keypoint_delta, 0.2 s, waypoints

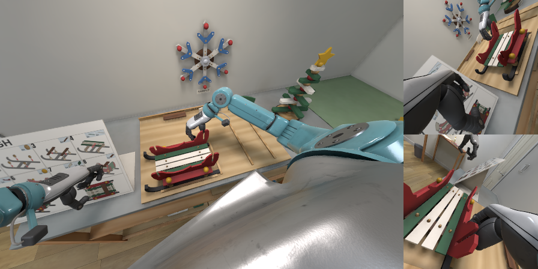R -26 496 372, 0 100 -9, -100 -1 -8, 5, tips 15 36 125, 24 57 125, 6 56 125. L -329 428 122, 1 100 0, -18 0 -98, 27, tips 16 -18 107, 16 -76 108, 6 -43 74. Base. Head -35 52. Camera 594, 0 79 62, 100 0 0

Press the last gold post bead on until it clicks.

R500513499499500499509500500t501502500i500500500m500500501 L499499502500500494501500503t500500501i499500500m500500500 B500500500
